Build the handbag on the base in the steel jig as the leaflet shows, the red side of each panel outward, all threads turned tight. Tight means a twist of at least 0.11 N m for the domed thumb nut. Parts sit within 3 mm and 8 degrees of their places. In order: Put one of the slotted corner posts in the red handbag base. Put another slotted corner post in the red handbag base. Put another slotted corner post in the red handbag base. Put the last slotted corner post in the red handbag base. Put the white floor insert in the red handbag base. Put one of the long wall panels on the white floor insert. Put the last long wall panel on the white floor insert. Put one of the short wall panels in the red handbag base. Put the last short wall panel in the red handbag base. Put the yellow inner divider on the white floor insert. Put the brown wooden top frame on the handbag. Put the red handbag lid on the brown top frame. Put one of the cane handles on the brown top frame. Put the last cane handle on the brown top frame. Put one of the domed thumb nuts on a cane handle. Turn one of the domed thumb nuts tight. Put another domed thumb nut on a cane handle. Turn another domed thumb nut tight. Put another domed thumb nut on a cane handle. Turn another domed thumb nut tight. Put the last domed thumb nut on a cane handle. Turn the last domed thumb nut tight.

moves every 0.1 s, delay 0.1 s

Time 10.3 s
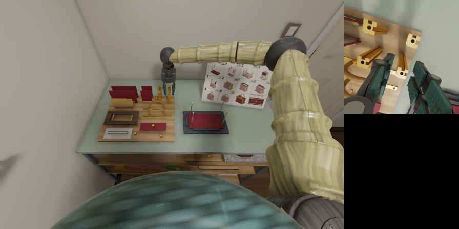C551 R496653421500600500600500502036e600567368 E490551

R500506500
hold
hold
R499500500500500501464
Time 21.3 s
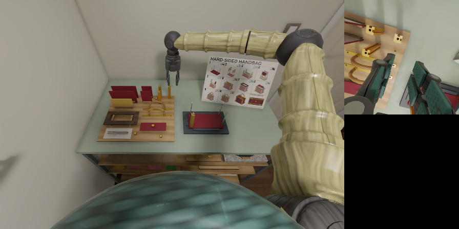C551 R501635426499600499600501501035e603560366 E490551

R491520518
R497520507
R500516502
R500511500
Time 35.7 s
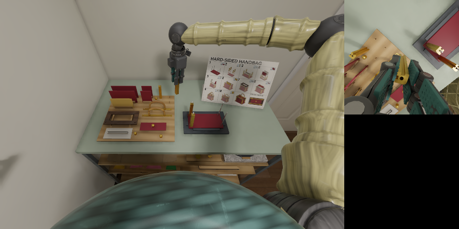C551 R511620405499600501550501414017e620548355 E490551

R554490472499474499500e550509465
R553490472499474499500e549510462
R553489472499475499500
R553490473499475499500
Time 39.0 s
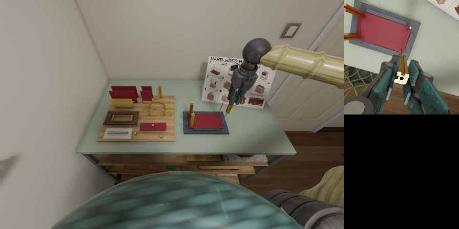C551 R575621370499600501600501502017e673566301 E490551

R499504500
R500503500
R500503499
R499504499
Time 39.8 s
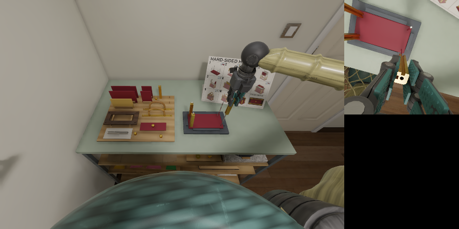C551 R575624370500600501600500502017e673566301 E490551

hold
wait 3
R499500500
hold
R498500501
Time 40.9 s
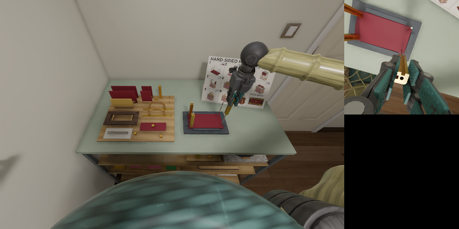C551 R575624371499600501600501502017e673566301 E490551

hold
hold
R499509499
R500520499
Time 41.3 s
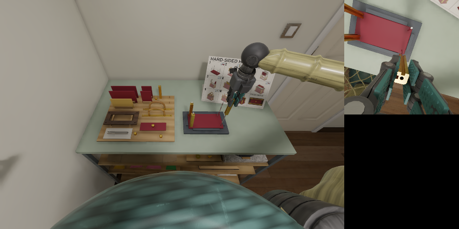C551 R575625370499600501600501502017e673566300 E490551

R500527500500500500500
R499531500
R499533499
R500532499
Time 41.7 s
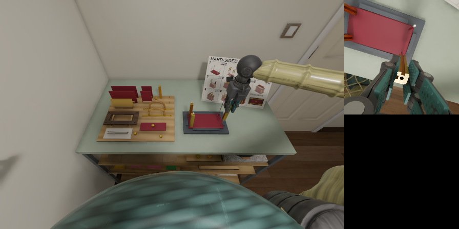C551 R575638370499600501600501502017e673568301 E490551

R500530499
R499526499
R499519500
R500512500
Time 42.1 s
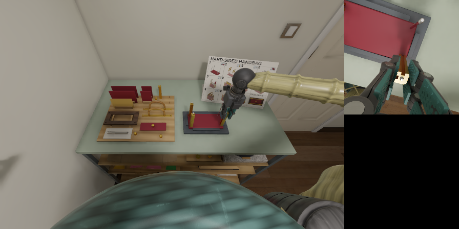C551 R575651370499600501600501502017e673571303 E490551

R500505499
hold
hold
R499500500499500499518
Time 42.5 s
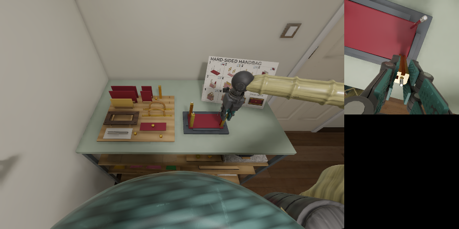C551 R575653371499600501600501502017e673571303 E490551

hold
R499500500500500500500
hold
hold
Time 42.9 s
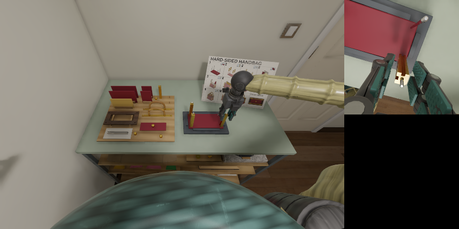C551 R575653370499600501600501502035e672571304 E490551

hold
R499488500
R498475501
R489464507e495491508
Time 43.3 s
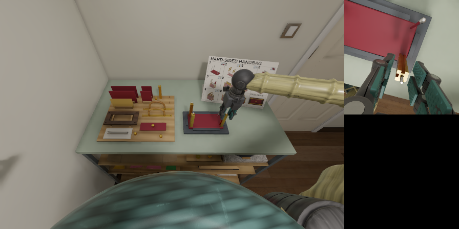C551 R575649370499600501600501502035e672571303 E490551

R477461515e488487522
R461473526e475483542
R449490534
R445499538
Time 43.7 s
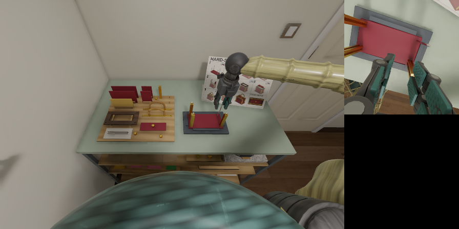C551 R562637379499600501600501502035e666565313 E490551

R445499538500501500500
R445499536
R445499536e451493546
R444499537e451497542
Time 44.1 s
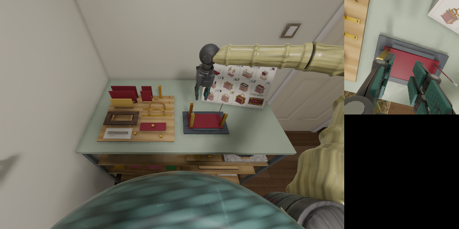C551 R538636395500600500600500501035e646558338 E490551

R445500537
R445499538
R445500537
R445500537
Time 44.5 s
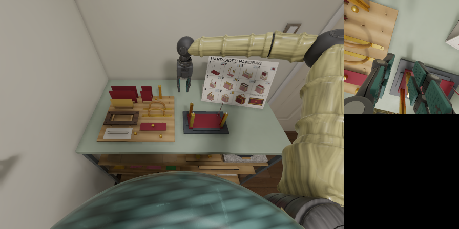C551 R514636411500600499600500501035e622556356 E490551

R446499536
R449499535
R452501533e447508519
R461509527501501500500
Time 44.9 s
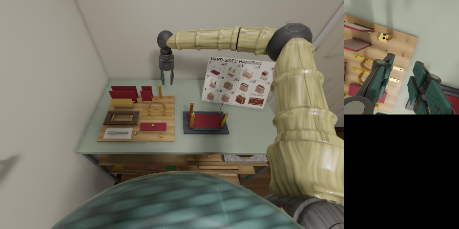C551 R491635427500600499600500501035e597556367 E490551

R471518520
R484520512
R494519505
R499515501
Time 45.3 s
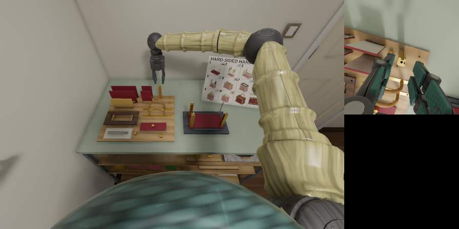C551 R480642434500600499600500500035e581562372 E490551

R500511500
R500507500
R501505500
hold
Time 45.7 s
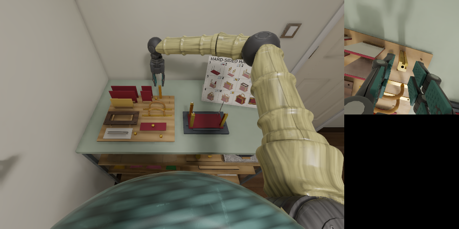C551 R480646435500600500600500500035e580564373 E490551

hold
hold
hold
R500505500500499500500
R500512500500498501500
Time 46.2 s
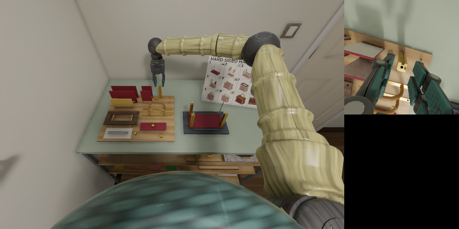C551 R480647435500600500600500500035e580564373 E490551

R500517500500498501500
R500517500
R499515500
R499512499
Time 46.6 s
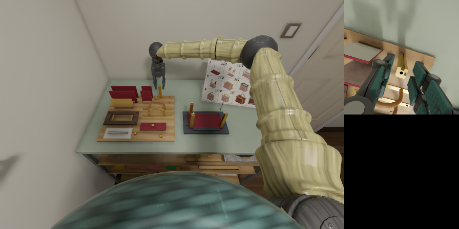C551 R480653435499600500600501503035e580568373 E490551

R500507499
R500502500
hold
R499499500500500500465
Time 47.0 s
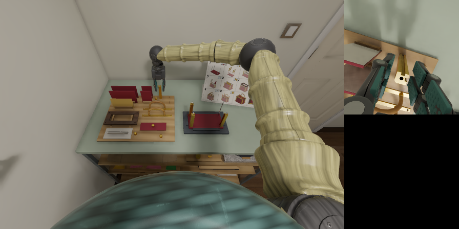C551 R480657435499600500600501503035e579570373 E490551

hold
hold
hold
hold
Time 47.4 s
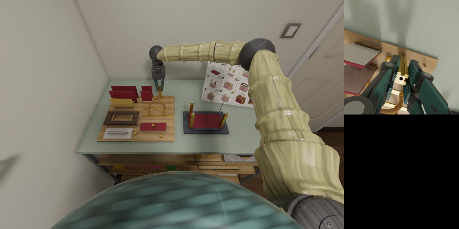C551 R480657435499600500600501503017e579570373 E490551

hold
R500489500
R500478499
R502467498500502500500
R507462496500507500500
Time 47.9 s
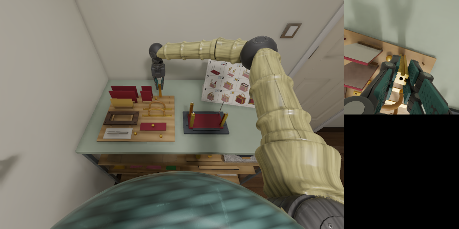C551 R480652435499600500600501503017e580567373 E490551

R523462489500522500500
R540468480500538499500
R550474475499546500500e552480481
R552479473499549500500e554485478
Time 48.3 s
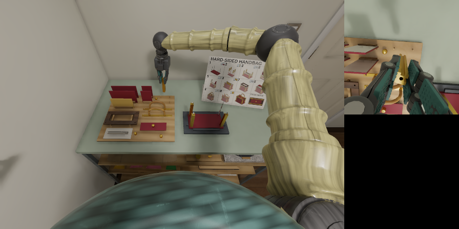C551 R490637430499600501596501470017e592557369 E490551

R552483473499550499500
R552483473499550499500
R553482472499551500500
R554482471499552500500
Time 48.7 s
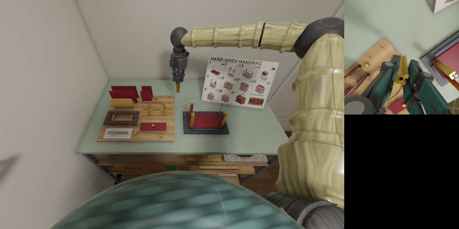C551 R513628418499600502550502413017e615549358 E490551

R555482472499552500500
R555482472499552500500e547494462
R554482472499552499500e547500460
R554482472499552499500
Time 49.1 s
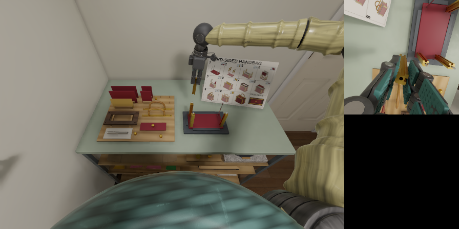C551 R537621406499600502473501404017e637545342 E490551

R552483473499550499500
R548484475500547499500
R543486477500543499500
R538489480499537499500
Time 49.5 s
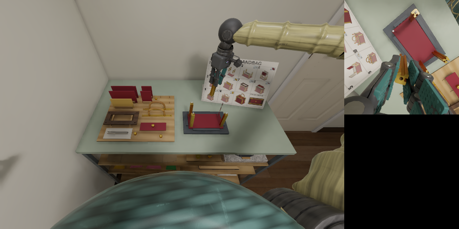C551 R559613395500600502414501448017e656546323 E490551

R530499484499529499500
R521509489500521499500
R512514494500512499500
R505513497500505500500
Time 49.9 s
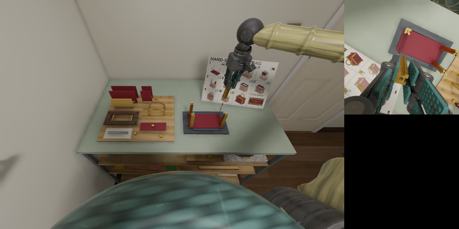C551 R573613388501600501400501491017e665551311 E490551

R501510499500502500500
R500507499
R500505499
R500504500
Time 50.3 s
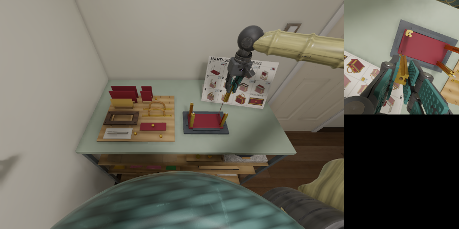C551 R575618387501600501400501496017e666552310 E490551

hold
hold
hold
hold
R499500502
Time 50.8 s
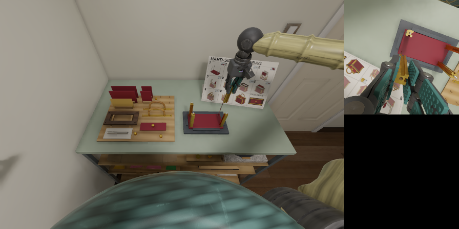C551 R575619387501600501400501496017e666553310 E490551

R498501504
R498502505
R499502505
R499501504e498503504
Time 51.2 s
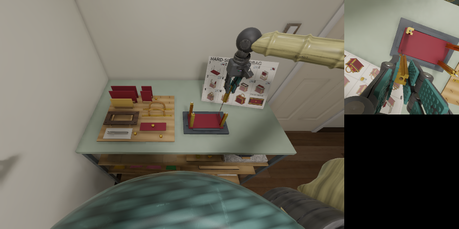C551 R575620389501600501400501496017e666552311 E490551

R499501503
R499502502
R499503501
R500503500
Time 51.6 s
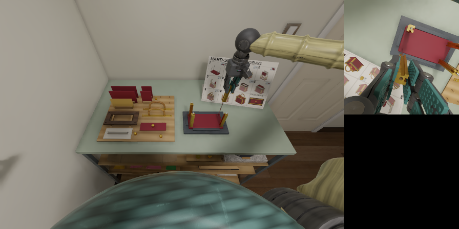C551 R574621390501600501400501496017e665553312 E490551

R500503499499500500500
R499503499
R499504500
R499504500
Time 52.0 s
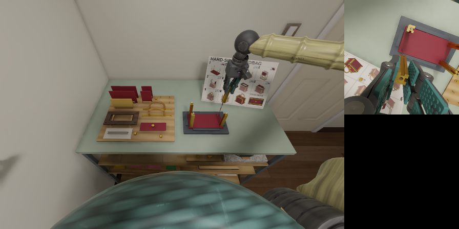C551 R574623390501600500400501496017e665554313 E490551

R500503500
R500503499
R499503499
hold
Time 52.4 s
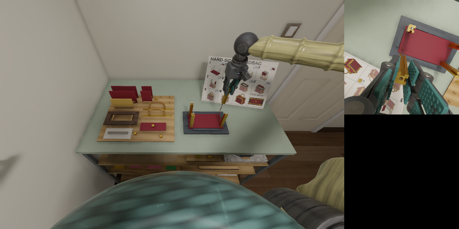C551 R574624390501600500400501496017e665554313 E490551

hold
R500509500
R500520500
R499528500
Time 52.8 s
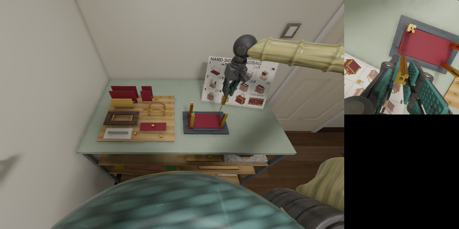C551 R575628390501600500400501496017e665554313 E490551

R499531500
R500532499
R500532499
R499530500501500500500
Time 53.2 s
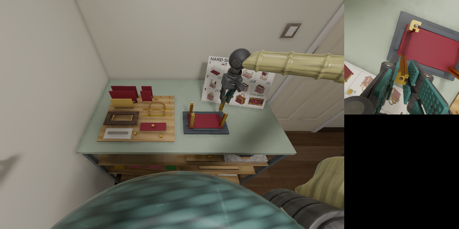C551 R574642390501600500400501496017e664557315 E490551

R499527499
R499519499
R499512500
R500505500
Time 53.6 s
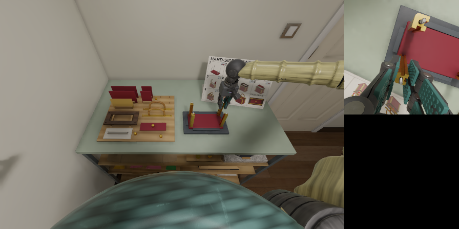C551 R574652390501600500400501496017e663560318 E490551

hold
hold
R500500499500500499519
hold
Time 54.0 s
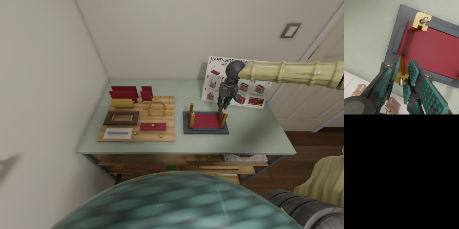C551 R574653391500600500400500496017e663560318 E490551

R499500500
hold
hold
hold
R499489500e502500497
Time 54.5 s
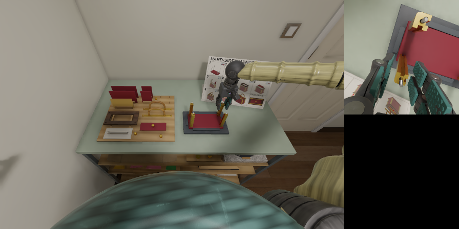C551 R574653391501600500400501496036e663560318 E490551

R498476500e503498495
R493461498500499500500
R484452497500496500494
R465463494499490500500
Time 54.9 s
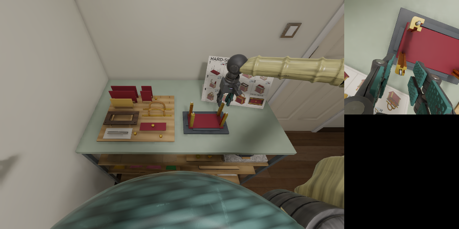C551 R573643390501600501400501495036e663558316 E490551

R447479490499485500500
R438495489499484500500e469485536
R436503488499483500500
R437507487500482501500
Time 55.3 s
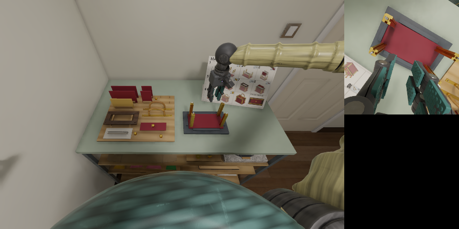C551 R554633386501600500403501477030e654550327 E490551

R436507487500482501500
R436507487500482501500e454493538
R436508487499482501500e452497537
R436508487499482501500e450497535
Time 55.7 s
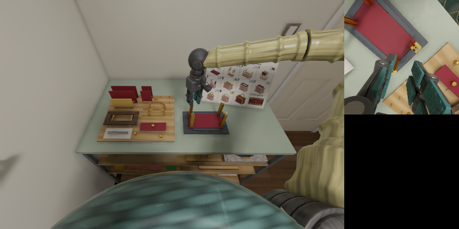C551 R526636381501600500413501451030e635545344 E490551

R436507486500483501500e447498533
R436507487500483501500e446499530
R436507487500482501500e443502528
R436508487500482501500
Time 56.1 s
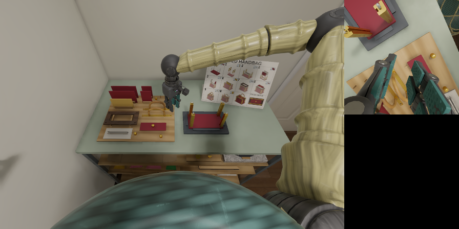C551 R499639375501600500428501430030e611544359 E490551

R437508487500482502500
R437507487500482502500
R436507487500483501500
R436507487500483501500e439511513
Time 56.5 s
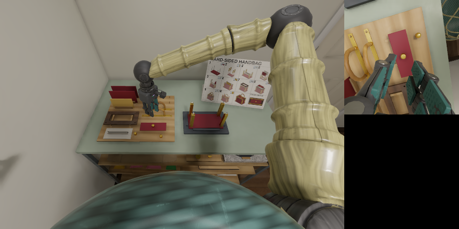C551 R472642369500600500450500413030e584545368 E490551

R436508487500482501500e441514510
R438508488500482501500e440512506
R439507488500483501500e442512503
R441507488500484501500e444512500
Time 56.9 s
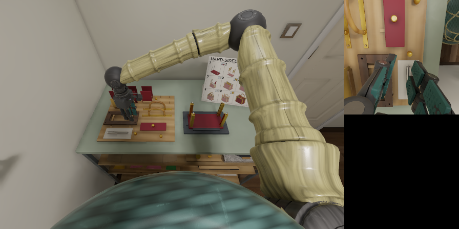C551 R444645364501600499475500403030e557550373 E490551

R446509489501485502500e449514498
R458515491501488502500
R471521494500492501500
R484523497500495501500
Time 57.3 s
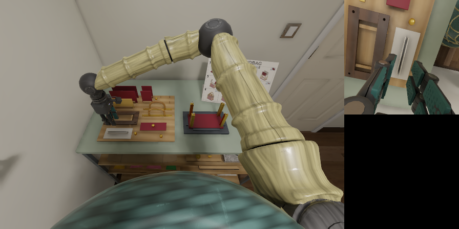C551 R422650359500600500496500400030e535555372 E490551

R493520499
R499514500
R500509500
R500506500
